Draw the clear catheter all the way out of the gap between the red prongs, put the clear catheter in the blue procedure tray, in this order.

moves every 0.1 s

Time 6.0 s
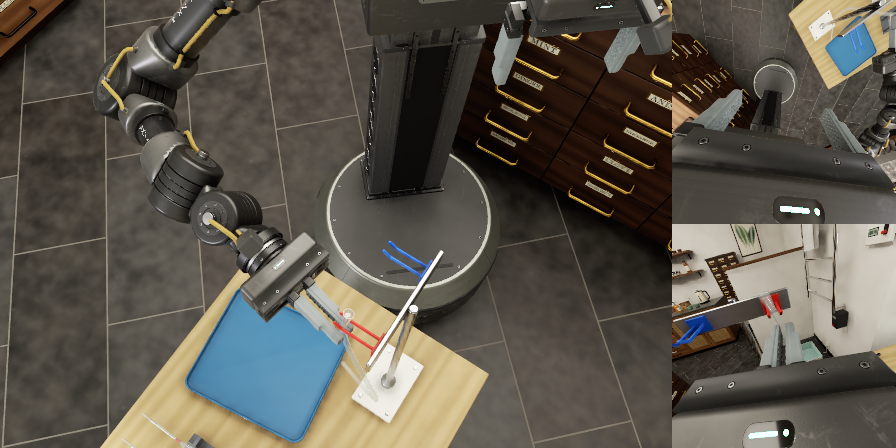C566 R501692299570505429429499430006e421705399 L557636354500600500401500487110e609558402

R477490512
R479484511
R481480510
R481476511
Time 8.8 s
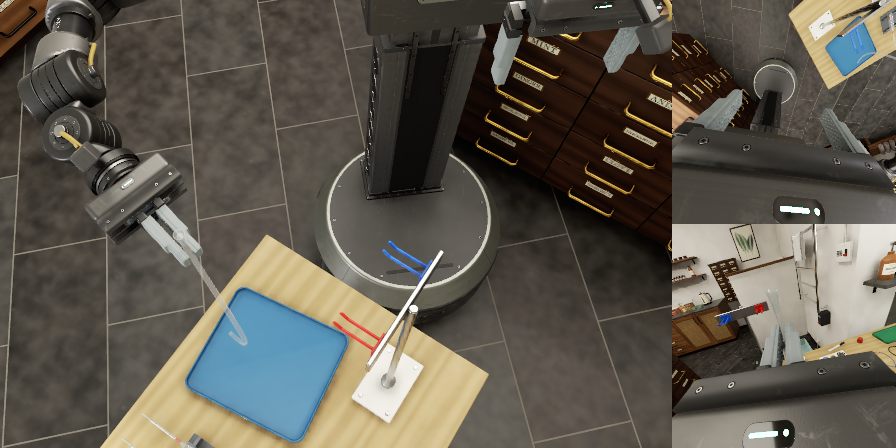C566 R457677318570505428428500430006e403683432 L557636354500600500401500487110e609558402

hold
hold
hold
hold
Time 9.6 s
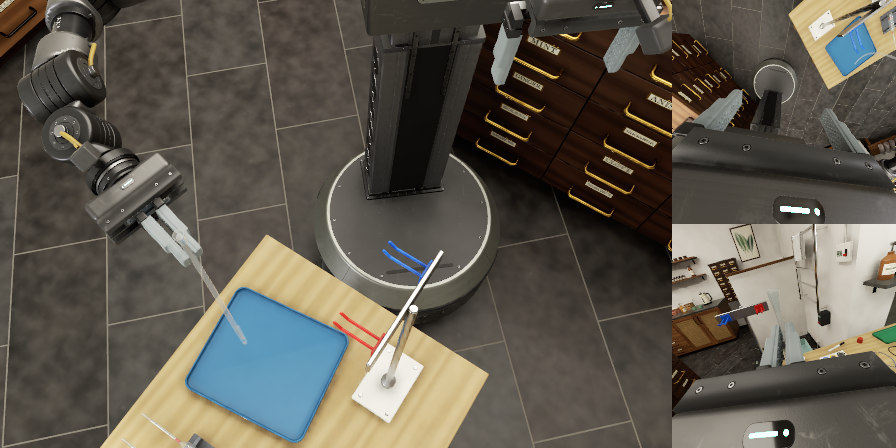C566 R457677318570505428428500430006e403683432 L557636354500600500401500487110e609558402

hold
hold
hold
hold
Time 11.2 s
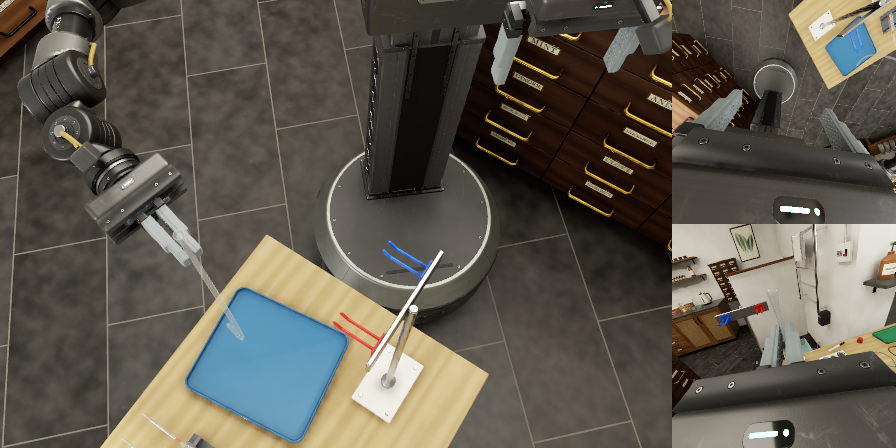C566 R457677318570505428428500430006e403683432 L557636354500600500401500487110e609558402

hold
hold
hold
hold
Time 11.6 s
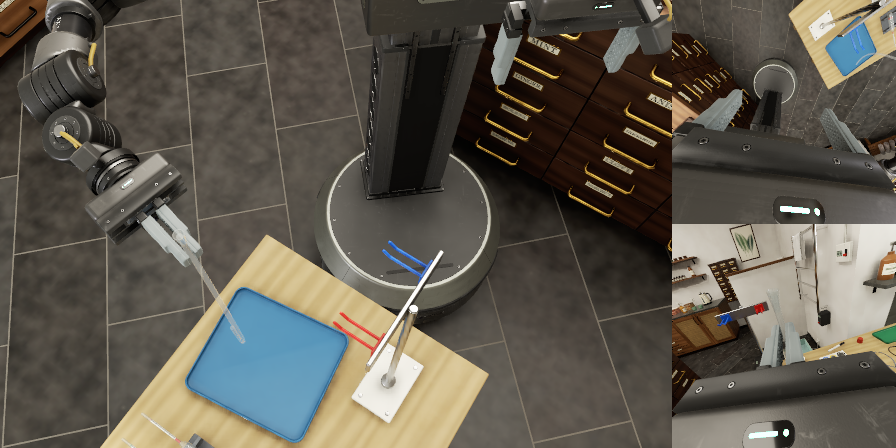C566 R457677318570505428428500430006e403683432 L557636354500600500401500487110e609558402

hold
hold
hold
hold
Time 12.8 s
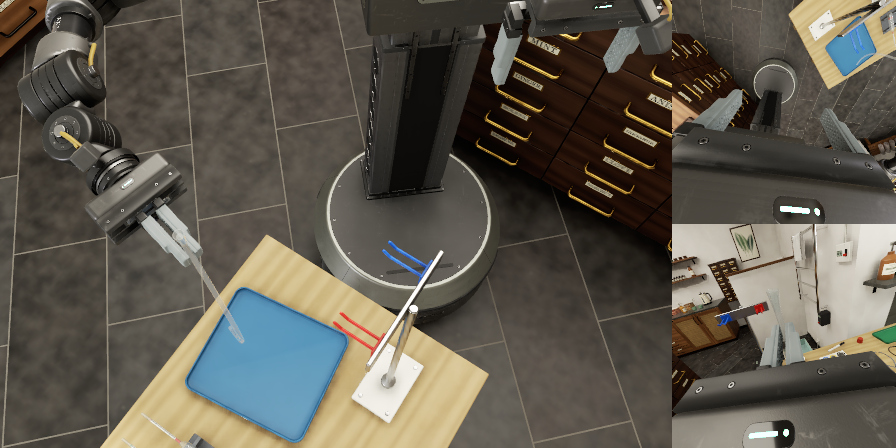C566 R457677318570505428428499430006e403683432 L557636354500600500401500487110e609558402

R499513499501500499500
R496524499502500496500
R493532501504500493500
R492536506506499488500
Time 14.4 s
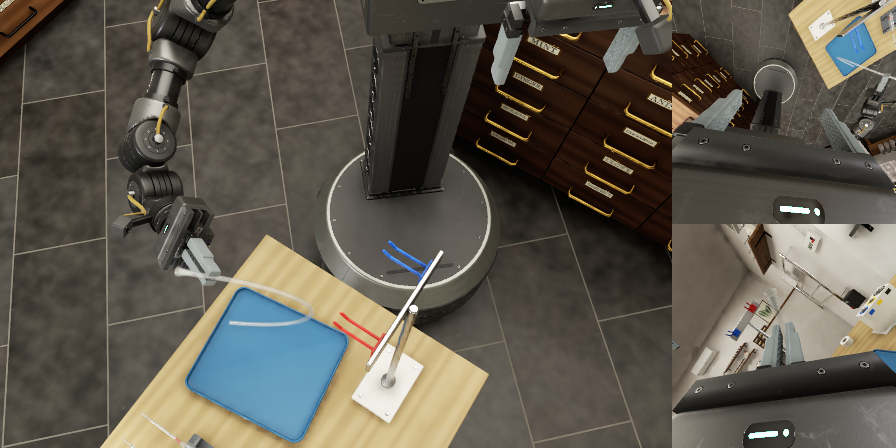C566 R454722328552473419453570446006e433718445 L557636354500600500401500487110e609558402

R507520498512513489500
R506518497513513489500
R505518496514512490500
R504517495514512490500e526510511
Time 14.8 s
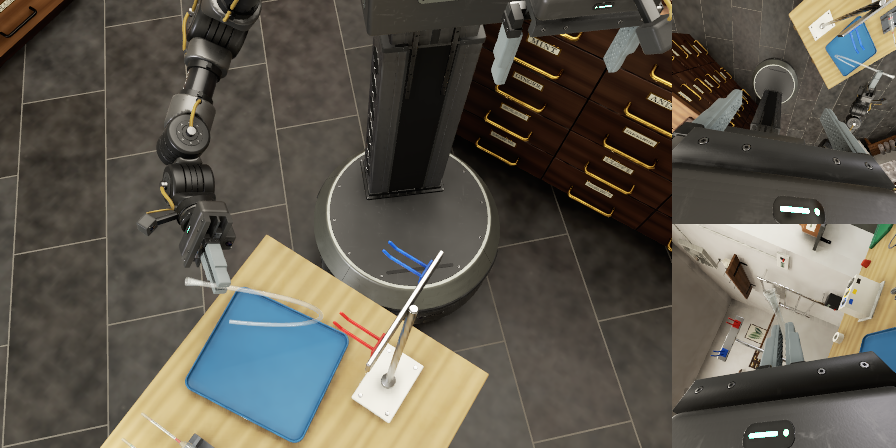C566 R457729326534482408456584468006e446725452 L557636354500600500401500487110e609558402

R504518494514512490500
R503519494514511489500
R503519493515510489500
R501519492515509489500
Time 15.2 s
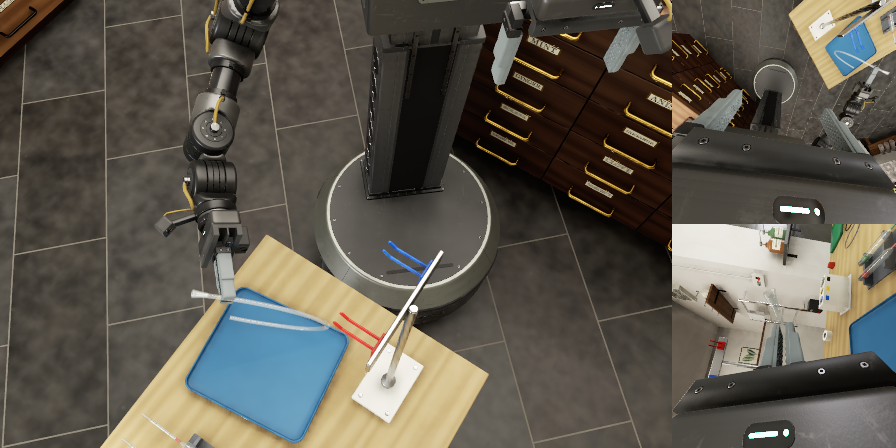C566 R458736324519497402466594491006e456728454 L557636354500600500401500487110e609558402

R500520492516509489500
R498522491516508489500
R497521490516507488500
R495522489516506488500
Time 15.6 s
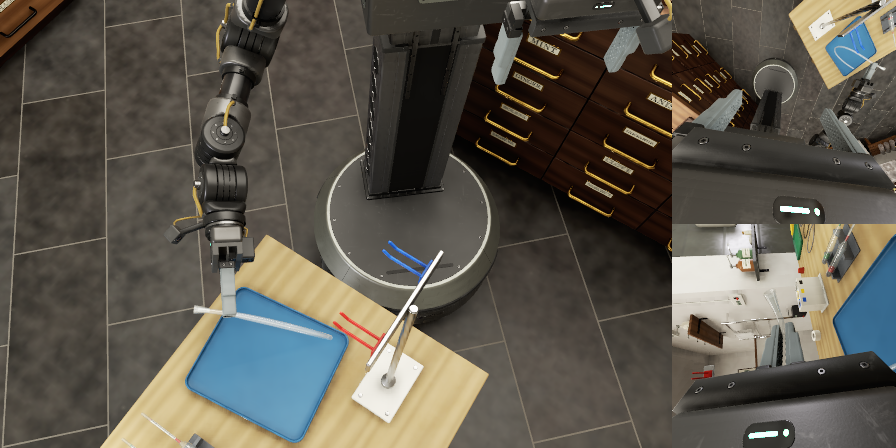C566 R457744320509516402482597514006e461731451 L557636354500600500401500487110e609558402

R493523489517505488500
R492523489517504489500
R491523489518504489500
R490523488518504489500
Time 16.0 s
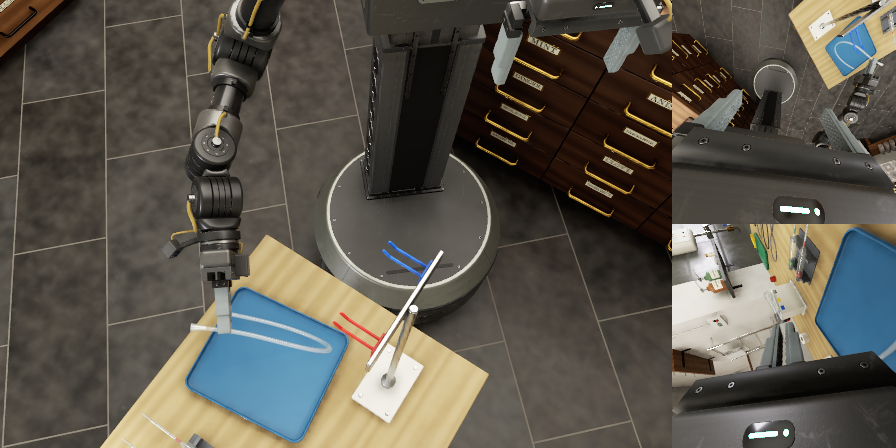C566 R454754316507537407498593537006e457732444 L557636354500600500401500487110e609558402

R489524488518503489500
R489524487518502489500
R489524487518502489500
R489523487519503490500
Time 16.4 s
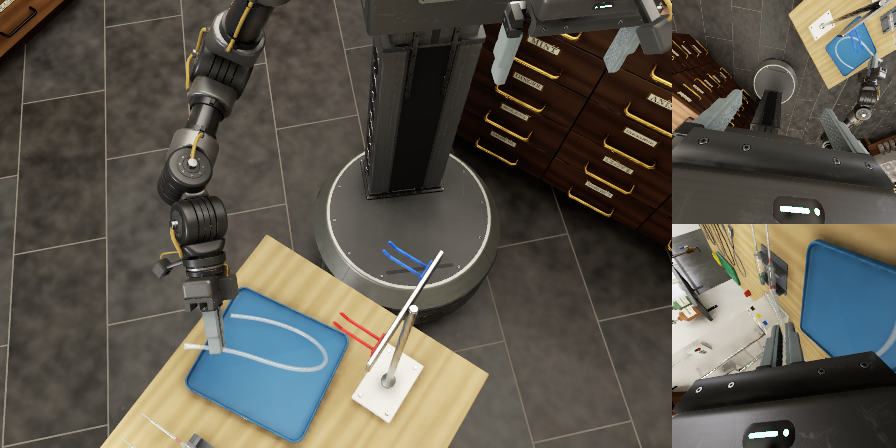C566 R449763311511556418513581557006e449730432 L557636354500600500401500487110e609558402

R489523488519503491500
R489523489520503492500
R490522490520503492500
R491520490520505494500
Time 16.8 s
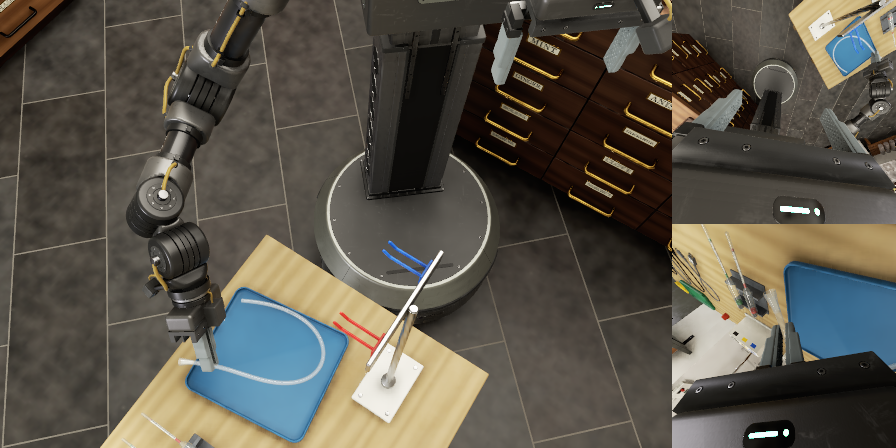C566 R445772306515574434525561575006e442726416 L557636354500600500401500487110e609558402

R493519491520506495500
R495518492520506495500
R497517493519506494500e508491453
R501518492518506494500e516493453
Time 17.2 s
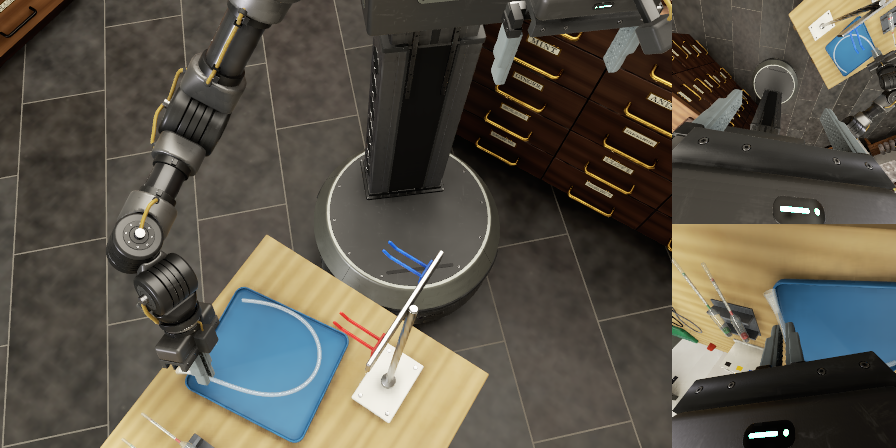C566 R443780303517587454535538585006e441722399 L557636354500600500401500487110e609558402

R507520492517505494500e519493456
R510518493512503495500e513492467
R512515495506500495500e509494480
R509510497502498497500
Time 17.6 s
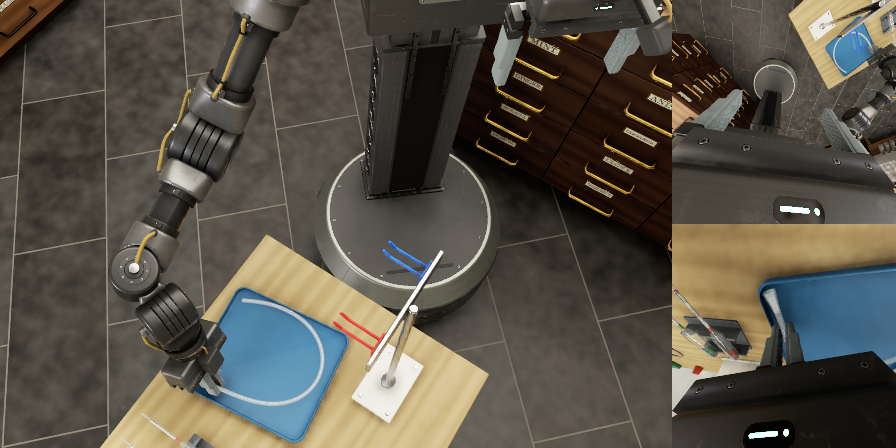C566 R447786301522592466540523589006e447719385 L557636354500600500401500487110e609558402

R506506498500498498500
hold
hold
hold
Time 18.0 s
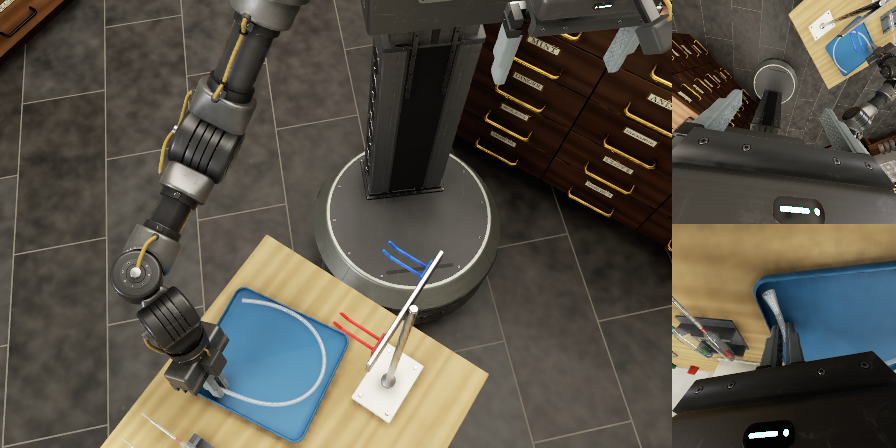C566 R448788300523591467539523589006e448719384 L557636354500600500401500487110e609558402

R500498497496501494500
R499497494493501490517
R498497495493501492500
R499498497
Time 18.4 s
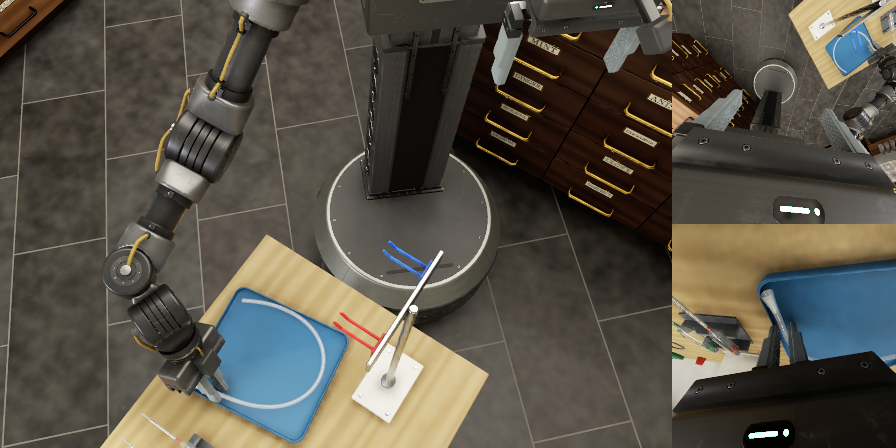C566 R447787299531586460542525587020e447718384 L557636354500600500401500487110e609558402

R500500499499500499500
R501499500
R500494500
R500487499500500500513
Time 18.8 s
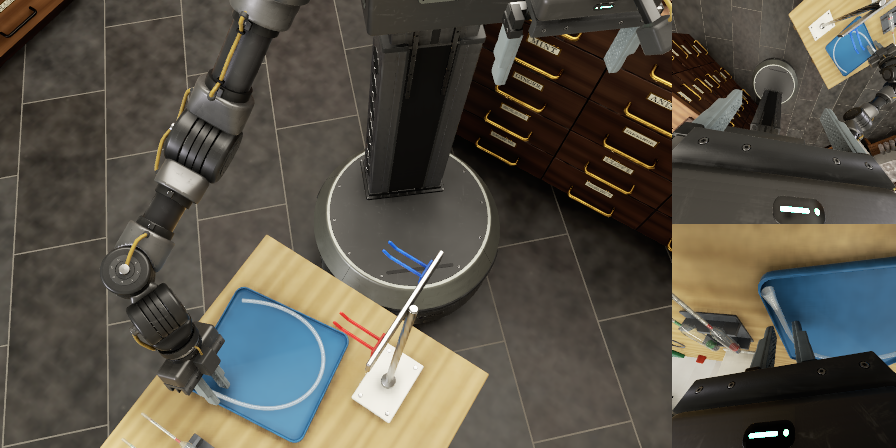C566 R447785298532586460542525587030e447718384 L557636354500600500401500487110e609558402

R500478496
R502471491
R503464480
R504462471
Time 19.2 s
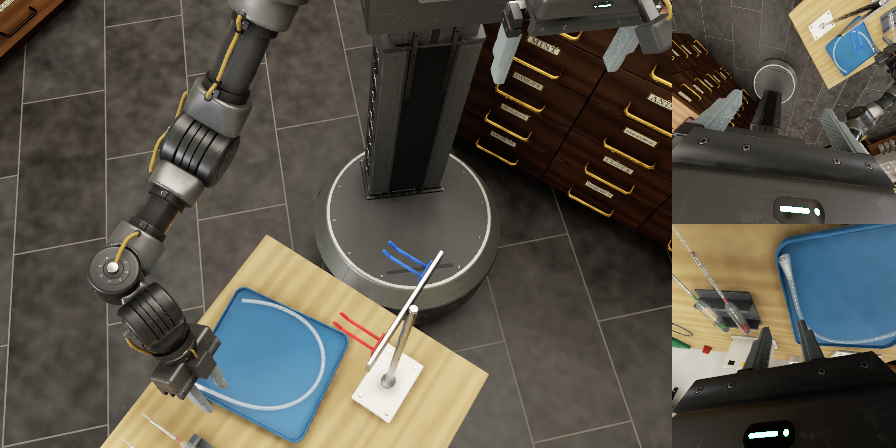C566 R448774293532586459542525587036e446716381 L557636354500600500401500487110e609558402

R505465465
R505473466
R504481473
R502488483
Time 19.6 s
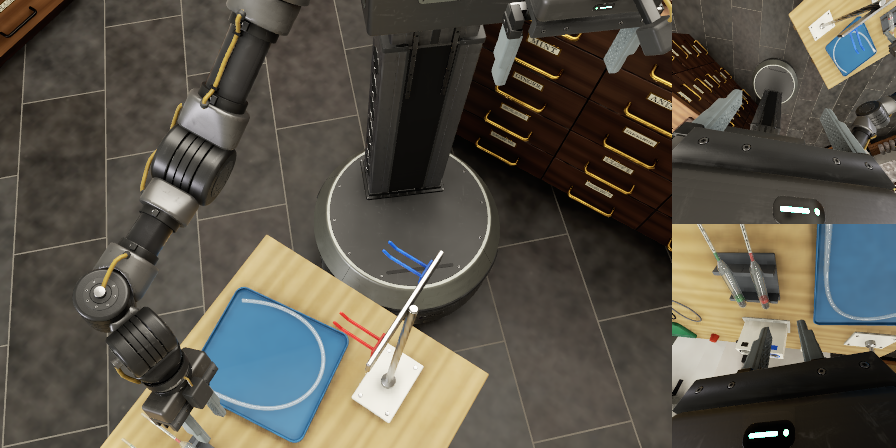C566 R450764281532586460542525587036e446707369 L557636354500600500401500487110e609558402

R501494492
hold
hold
hold
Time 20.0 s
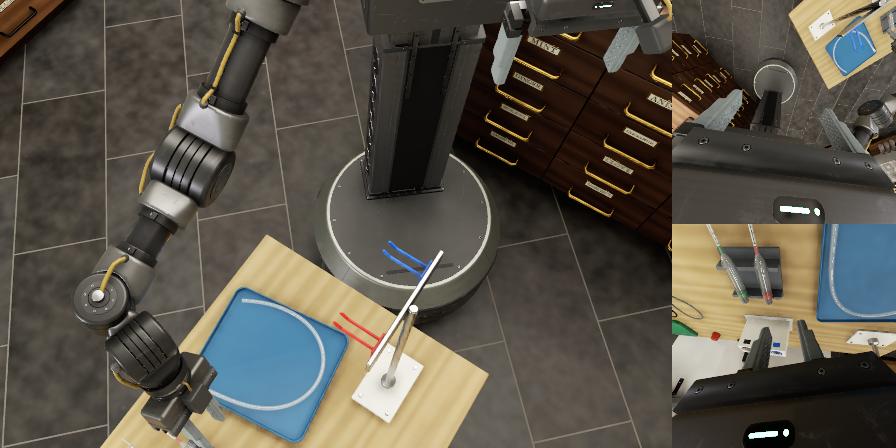C566 R450763280532586460542525587036e447705367 L557636354500600500401500487110e609558402

hold
hold
hold
hold
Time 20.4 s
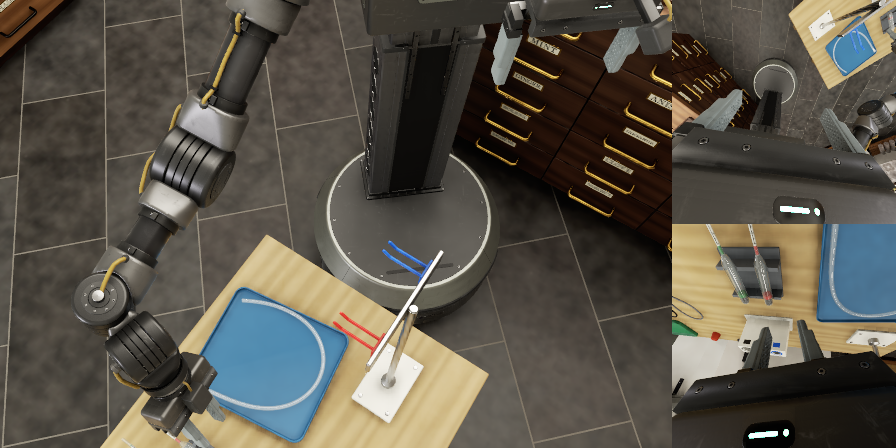C566 R450763280532586460542525587036e447706367 L557636354500600500401500487110e609558402

hold
hold
hold
hold
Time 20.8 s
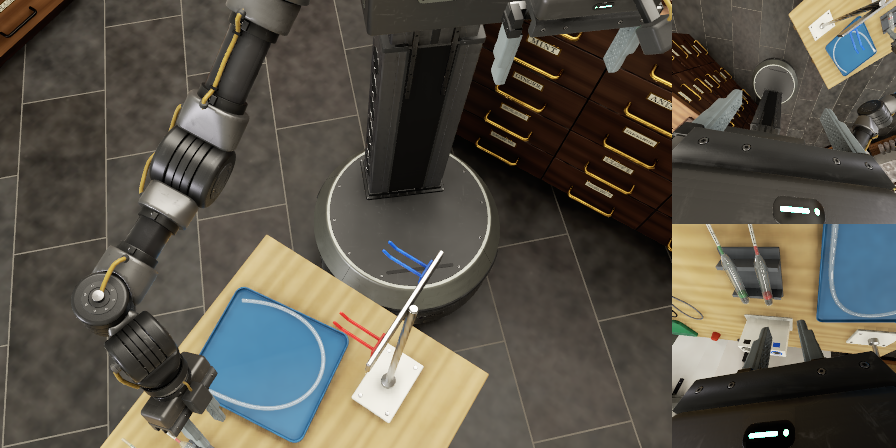C566 R450763280532586460542525587036e447706367 L557636354500600500401500487110e609558402

done
